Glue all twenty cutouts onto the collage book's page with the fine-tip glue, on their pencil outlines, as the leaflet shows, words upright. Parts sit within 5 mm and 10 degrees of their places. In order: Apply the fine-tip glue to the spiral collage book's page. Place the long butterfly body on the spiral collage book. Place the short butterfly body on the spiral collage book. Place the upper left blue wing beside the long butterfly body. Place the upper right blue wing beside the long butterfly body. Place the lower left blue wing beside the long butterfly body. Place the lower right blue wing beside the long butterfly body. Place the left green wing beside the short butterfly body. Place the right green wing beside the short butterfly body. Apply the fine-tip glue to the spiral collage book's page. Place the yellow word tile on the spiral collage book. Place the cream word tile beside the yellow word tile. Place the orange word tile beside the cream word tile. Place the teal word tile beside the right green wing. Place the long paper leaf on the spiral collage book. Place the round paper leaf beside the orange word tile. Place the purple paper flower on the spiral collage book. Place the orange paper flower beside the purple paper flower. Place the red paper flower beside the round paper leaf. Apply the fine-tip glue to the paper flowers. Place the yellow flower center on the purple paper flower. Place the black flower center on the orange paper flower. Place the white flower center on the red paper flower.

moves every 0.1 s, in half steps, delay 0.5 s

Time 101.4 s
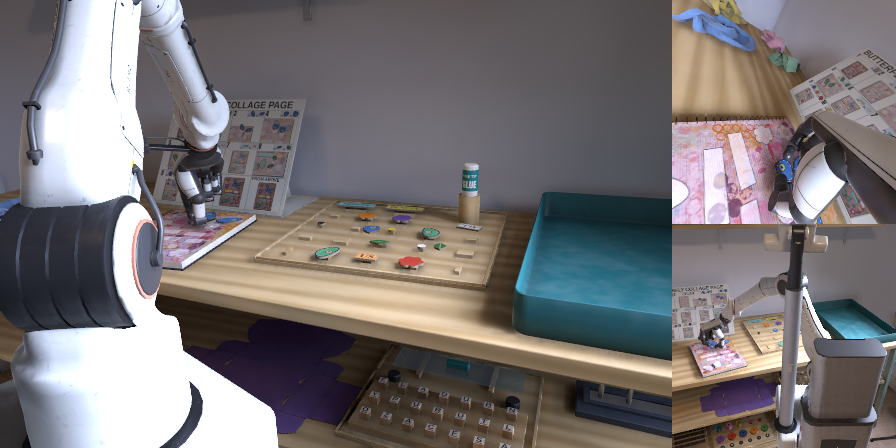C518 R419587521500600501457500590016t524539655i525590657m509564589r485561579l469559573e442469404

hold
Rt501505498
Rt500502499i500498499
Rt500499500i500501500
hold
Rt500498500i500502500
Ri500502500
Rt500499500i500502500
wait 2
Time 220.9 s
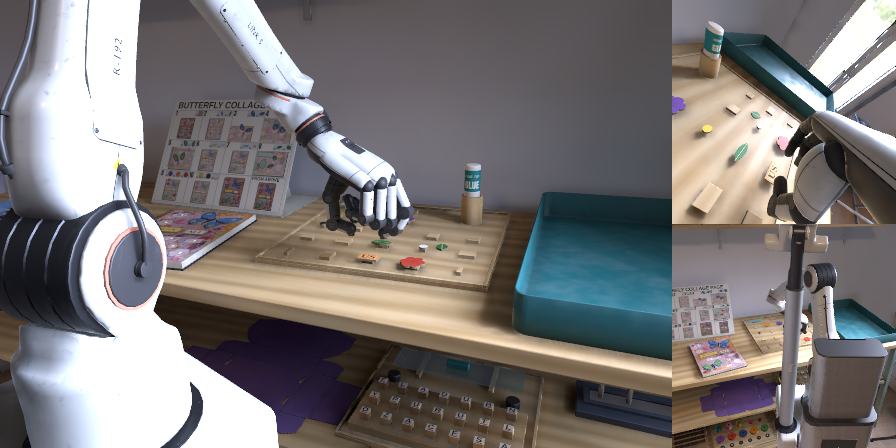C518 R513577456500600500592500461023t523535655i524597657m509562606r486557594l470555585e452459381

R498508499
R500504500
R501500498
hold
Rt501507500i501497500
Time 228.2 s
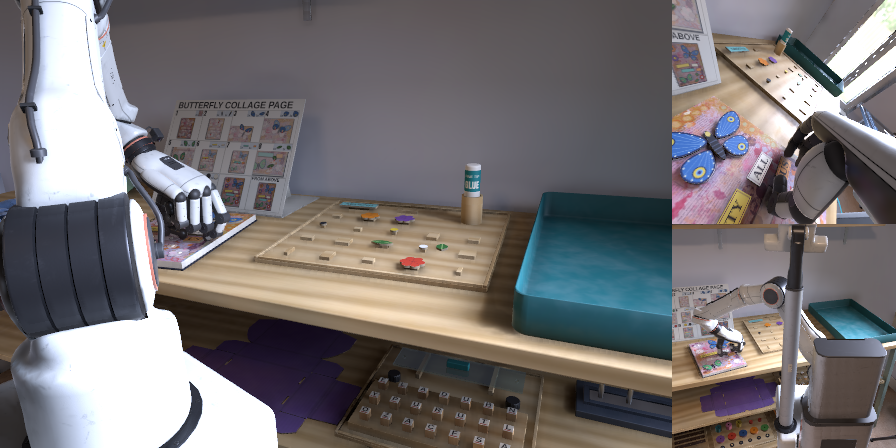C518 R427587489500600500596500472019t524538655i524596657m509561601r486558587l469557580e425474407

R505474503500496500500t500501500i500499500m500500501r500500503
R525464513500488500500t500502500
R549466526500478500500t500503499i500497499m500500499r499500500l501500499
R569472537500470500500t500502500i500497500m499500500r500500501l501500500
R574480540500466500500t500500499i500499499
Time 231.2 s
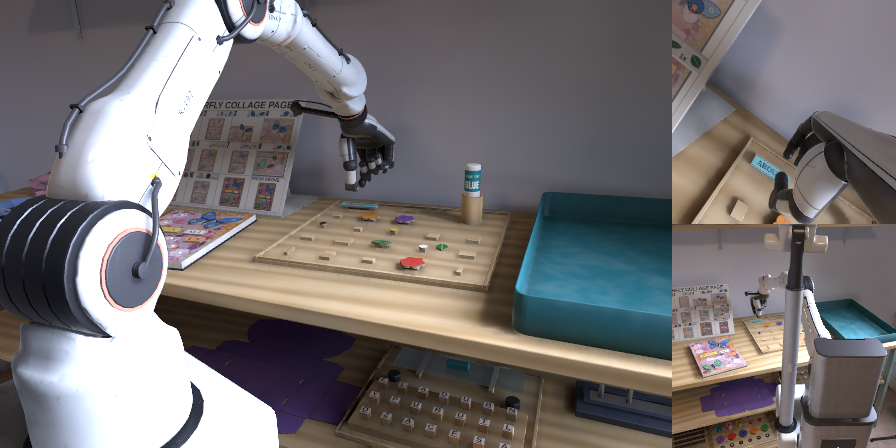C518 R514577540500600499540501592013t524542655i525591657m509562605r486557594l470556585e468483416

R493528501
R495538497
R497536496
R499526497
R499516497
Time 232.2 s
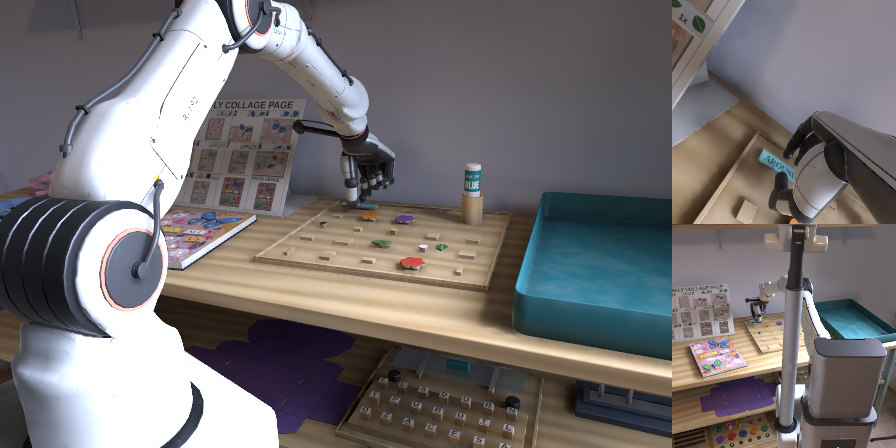C518 R514587541500600500539500592013t524542655i525591657m509562605r486557594l470556585e469486418

Rt500505500i500495500
Ri501495500
Rt500502500i501495500
Rt500499499i500498499r500500499l500500499
Rt500502498i500497497m500500496r500500496l501500496
hold
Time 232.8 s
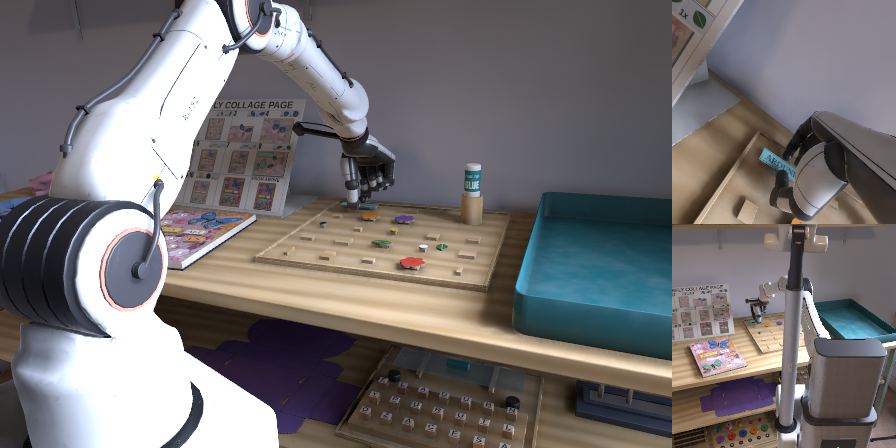C518 R514587541500600500539500592007t524546655i525587657m509562605r486557594l470556585e469486418

Rt501505498i501495498m500500495r500500496l501501496
Rm500500495r500500496l501501496
Rr500500496
Rm500500496r500501496l501501497
Rm500500496r500501496l500501497
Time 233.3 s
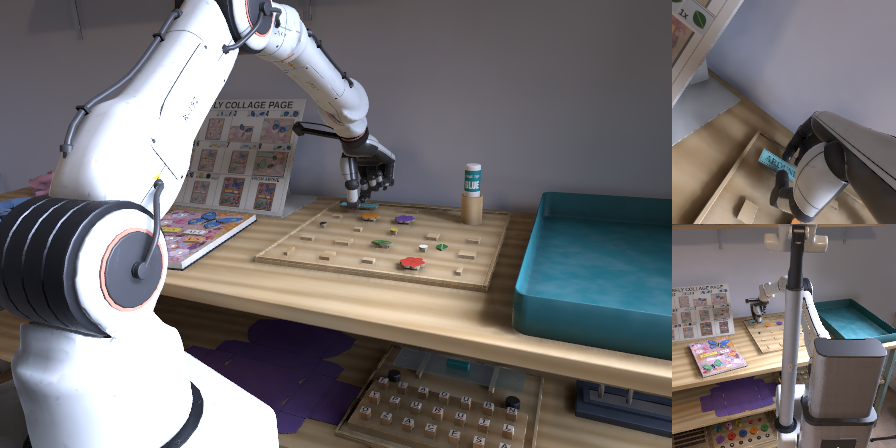C518 R514587541500600500539500592007t524546655i525585656m509562603r486557592l470556582e469486418

R501490498
R499478497m500500496r499501496l500501497
R490462493m500500496l500501497
R475450487
R450448478m500502498r500502498l500501498
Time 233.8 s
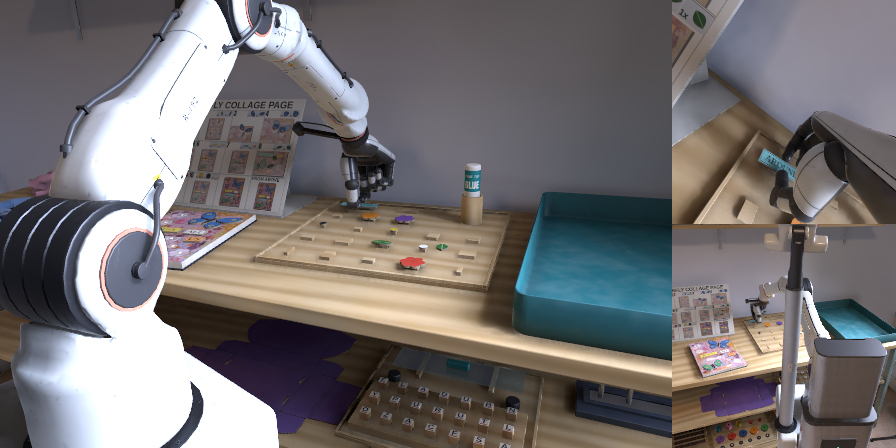C518 R514587541500600500539500592007t524546655i525585657m509562596r486557586l470557577e469486418

R427456468
R410464461
R404472458m500500499r499502499
R401478456
R399484455
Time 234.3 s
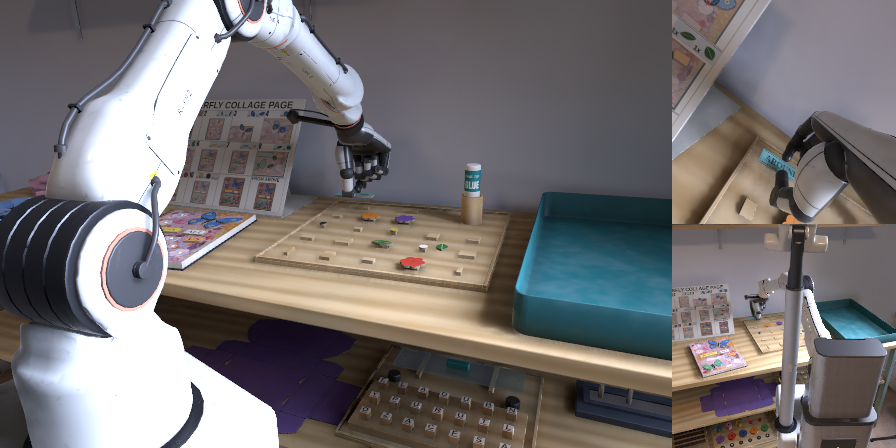C518 R510579539500600501540499592007t525546655i525585657m509562590r486558581l469559573e467482415

R399488455
R399492455497498501500
R398494457
R396498456
R399500455
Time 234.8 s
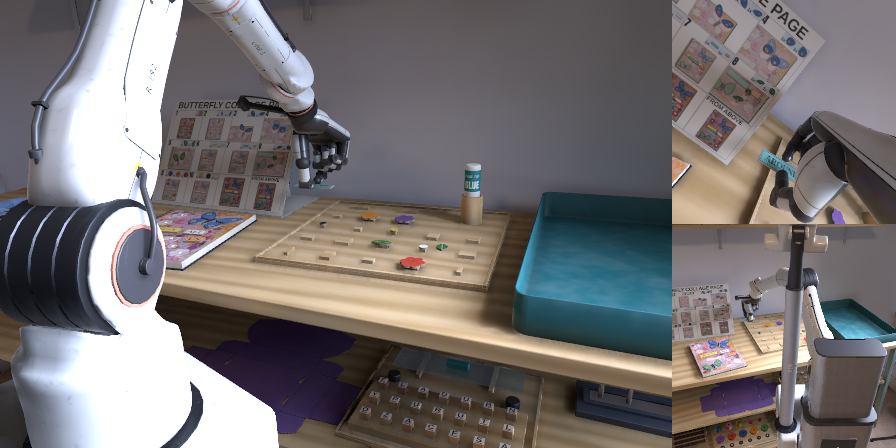C518 R485571529501600501540498592007t525546655i525585657m509564589r485561579l469560572e456469403

R401502456
R397506454498498504500
R399510455
R399512455
R401516456
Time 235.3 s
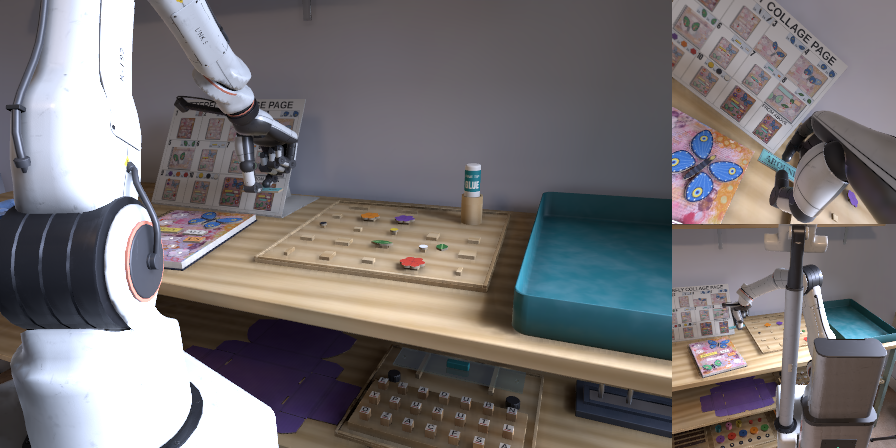C518 R458570517501600501539498592007t525546655i525585657m509564589r485561579l469560572e446462391

R403522457
R404532458
R423538466
R443544474
R467536485
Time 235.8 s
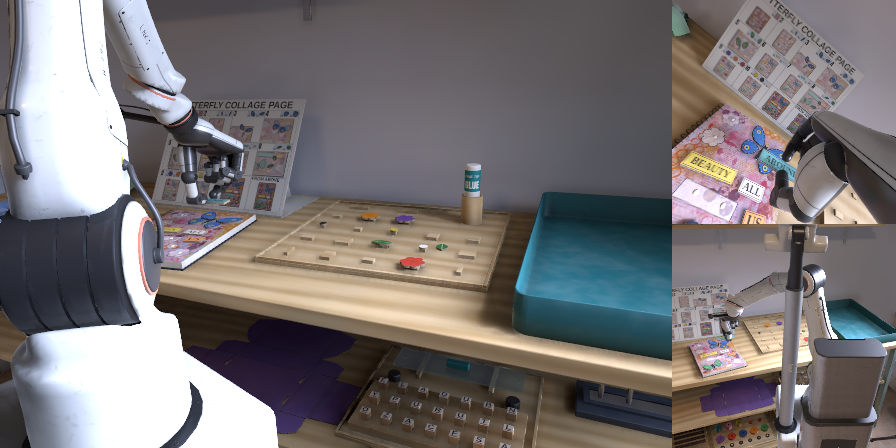C518 R430572506501600501539498592007t525546655i525585657m509564589r485561579l469560572e439459383

R486526492
R497514496499498502500
hold
hold
hold
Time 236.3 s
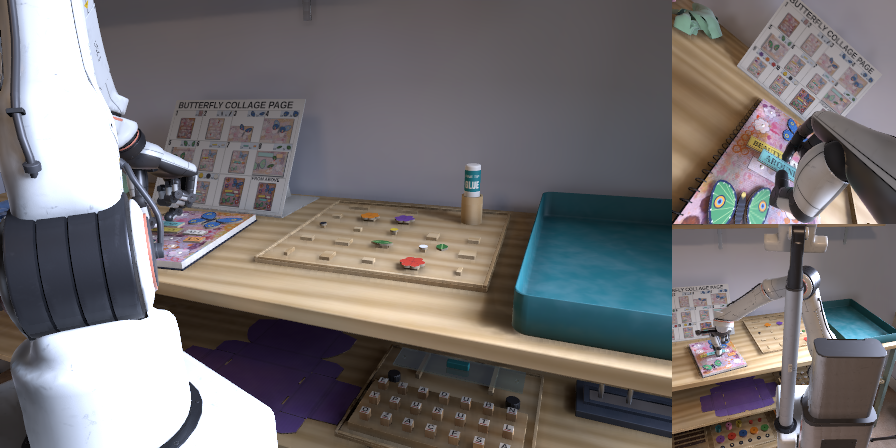C518 R410582497501600501539499592007t525546655i525585657m509564589r485561579l469560572e433459383

R501500498
R501506498
R499510497499498502500
R499508497
R501506498500500500500
R501504498
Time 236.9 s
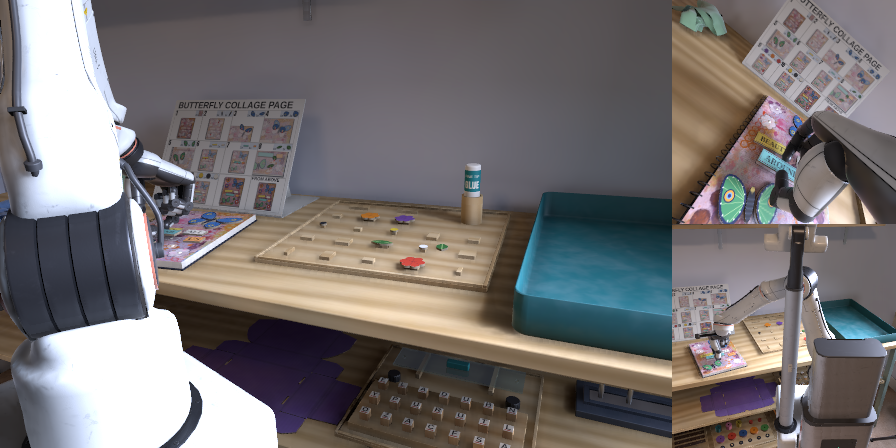C518 R409584496500600500538500593007t525546655i525585657m509564589r485561579l469560572e432460385

R501498498
hold
hold
hold
hold
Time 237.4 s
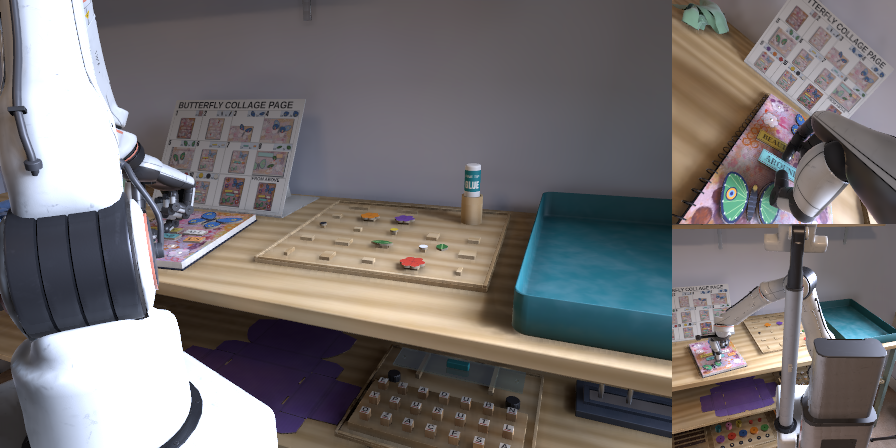C518 R408587496500600500537500593007t525546654i525585657m509564589r485561579l469560572e432461386

hold
Rt500504499i500496499
Rt500502499i500499499
Rt500499500i500501500
Rt500498500
Rt500497500i500502500
Ri500502500
hold
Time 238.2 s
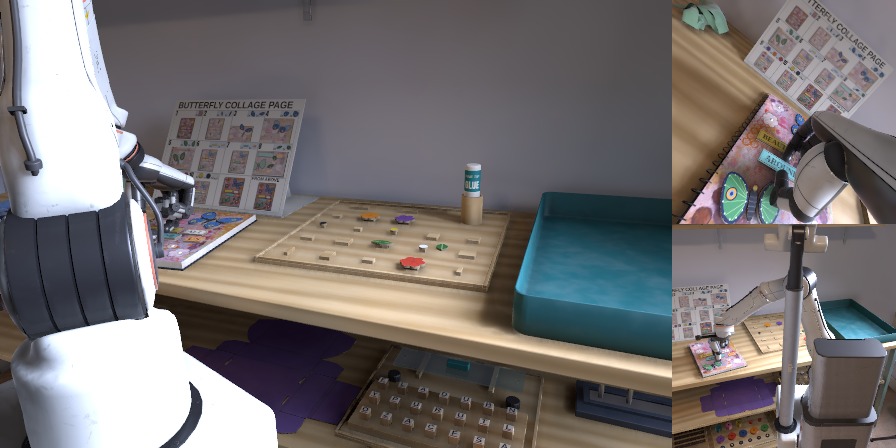C518 R408586496500600500537500593007t525546655i525585657m509564589r485561579l469560572e432461386

hold
Rt500498500
Rr501500500l499500500
hold
Rt500499501
hold
R501498498
R505484498
R515470497t500503501m499498516r500496514l502496512
R546464490t500503500m499498517l502496513
R579466483l502497511
R597474479m500500503l501500503
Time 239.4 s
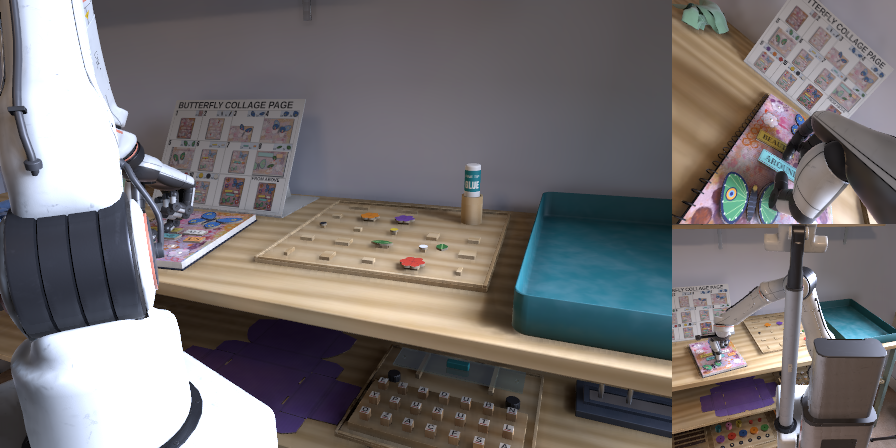C518 R408586496500600500537500593012t525543654i525588657m509564589r486561579l468559572e432461386

R603480480m500501501
R604486479501502498500
R609488479
R607492478
R607492478
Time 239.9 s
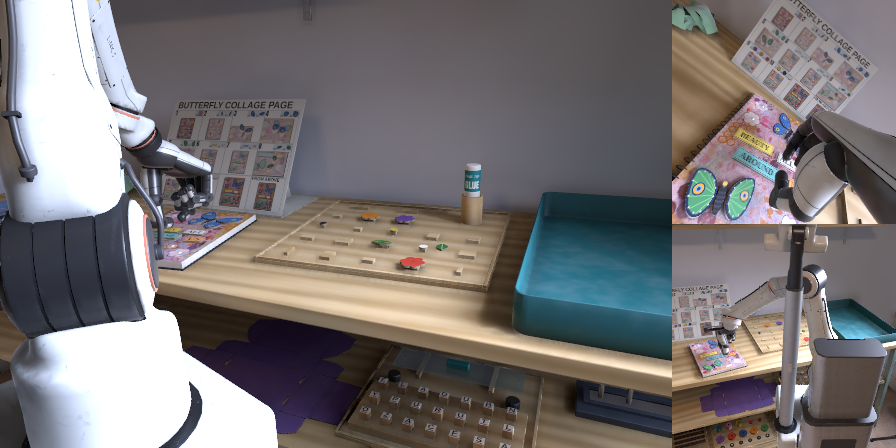C518 R421579494499600500537500593009t525545655i525588657m508561605r486557593l470555584e436458379

R610492477
R607494478499502497500
R610494477
R610494477
R609496479
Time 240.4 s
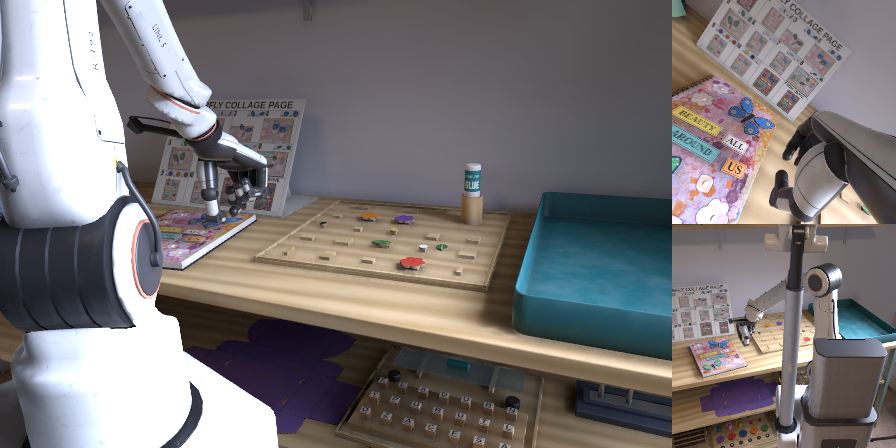C518 R450576488499600500538500593009t525545655i525588657m509562605r486557593l470555584e443455369

R612498478499502497500
R608498476
R608500476
R607502478
R604504479
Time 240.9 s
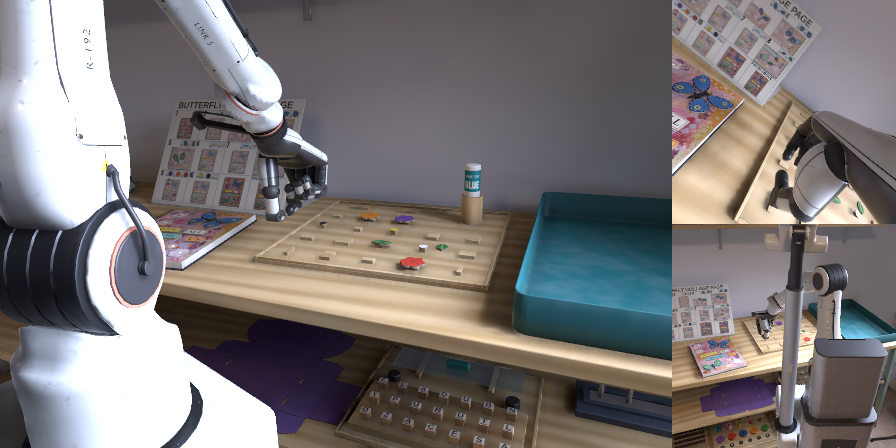C518 R479575483499600500538500592009t525545655i525588657m509562605r486557593l470555584e447455366

R588506479
R568506484
R541504490
R522506493499502497500
R509502496
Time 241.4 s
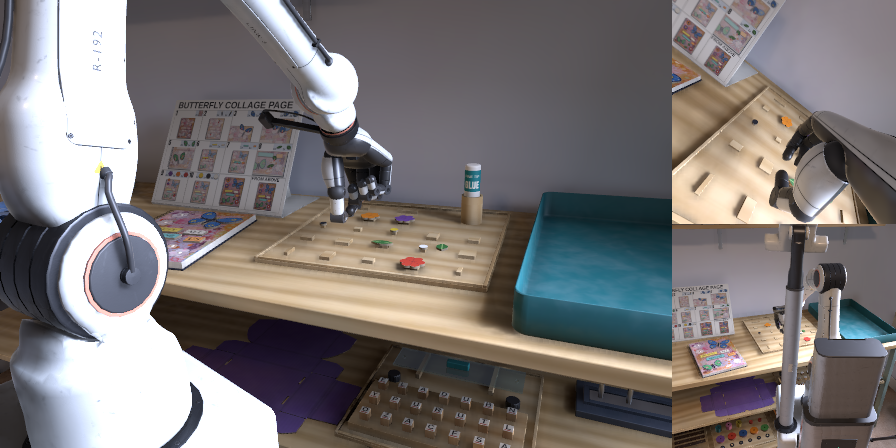C518 R508575477499600500539500592009t525545655i525588657m509562605r486557593l470556584e453456370

hold
R498498499501500498500
hold
hold
hold
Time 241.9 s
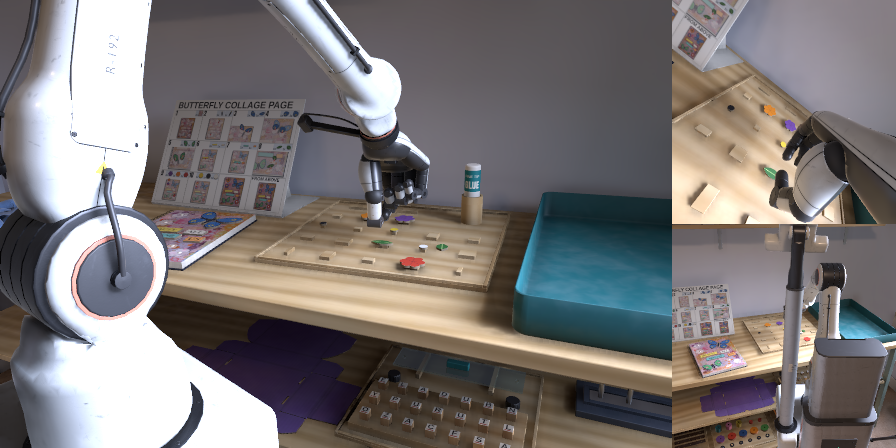C518 R522577474499600500539501592009t525545655i525588657m509562605r486557593l470556584e459458374

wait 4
R492512498
R488528498
R492538498
R496538498
R498528499
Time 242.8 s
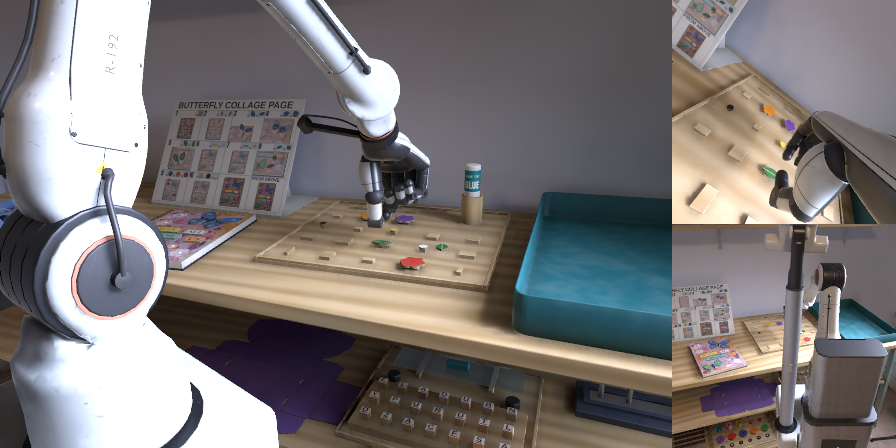C518 R522577475500600500539500592009t525545655i525588657m509562605r486557593l470556584e459458374

R499518497
hold
hold
hold
Rt500502500i500497500
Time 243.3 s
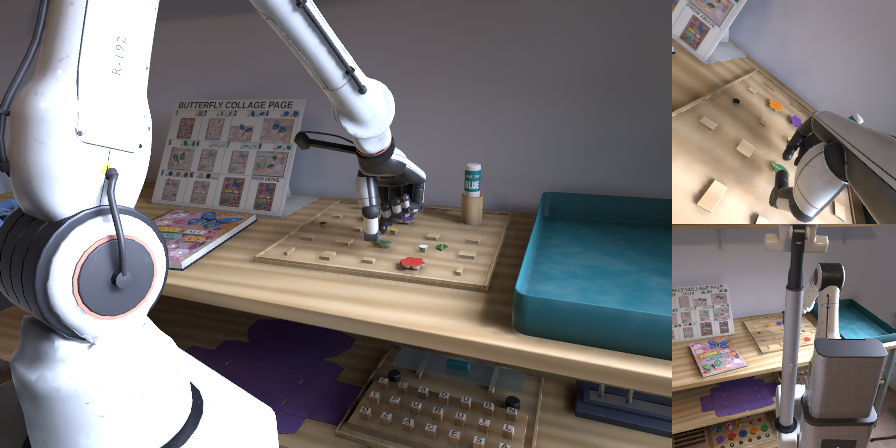C518 R520585475500600500539500592009t525545655i525588657m509562605r486557593l470556584e461459377

Rt500505500i500494500
hold
Rt500504500i501494500
Rt500503500i501494499
Rt500498500i500498499
Rt500501498i500497497m500500498r499500498l500500499
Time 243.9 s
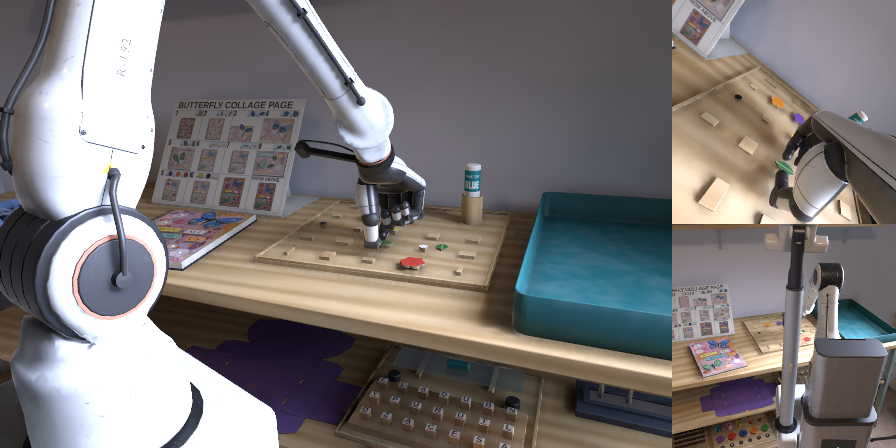C518 R520587474500600500539500592008t525545655i525588657m509562605r486557593l470556584e462459378

Rt500503497i500496497m500499495r500500496l501500496
Rr500500496
Rt501506498i501496499m500500495r500500496l501501496
Rm500500495r500500496l501501496
Rr500500496
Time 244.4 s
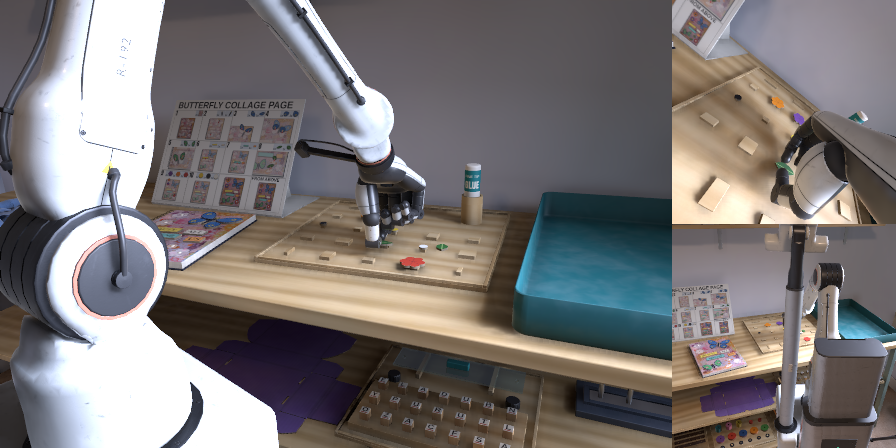C518 R520587474500600500539500592002t525549656i526582658m509562605r486557593l470556584e462459378

Rm500500496r500501496l500501497
R500496500m500500496r500501496l500501497
R500484500
R494472499m500500496r499501497l500501497
R470466497502496501500
